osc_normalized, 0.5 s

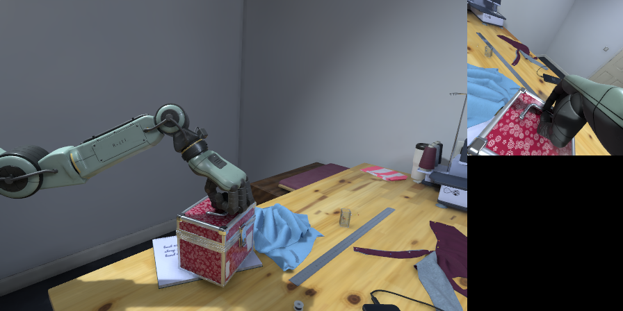R 247 -831 154, 8 -9 -99, -40 -91 5, 0, tips 22 44 129, 24 68 131, 8 53 90, -14 48 80. Camera -379 -867 484, 96 5 -28, 6 -100 3

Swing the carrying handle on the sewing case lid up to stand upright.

[0.012, 0.030, 0.121, 0.000, 0.000, 0.000, 0.99, 0.003, 0.027, -0.018, 0.007, -0.034, -0.017, 0.001, -0.003, -0.041, -0.002, -0.005, -0.043]
